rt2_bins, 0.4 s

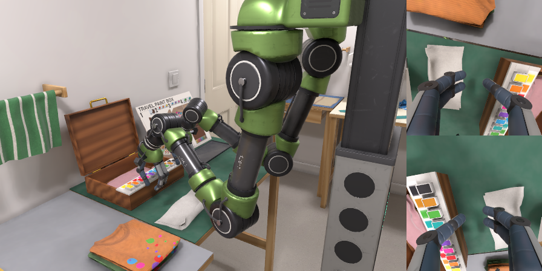R 522 -57 117, 1 0 -100, -100 8 -1, 30, tips 0 -24 146, 12 23 147, -12 23 146. L 510 129 116, 0 0 -100, 100 10 0, 30, tips 0 24 146, 12 -23 147, -12 -23 147. Base. Camera -173 839 640, 52 -78 -34, -84 -55 -2

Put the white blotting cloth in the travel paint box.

0 78 133 115 128 128 128 193 128 128 128 128 128 128 128 128 128 80 135 115 128 128 128 195 128 128 128 128 128 128 128 128 128 128 128 128
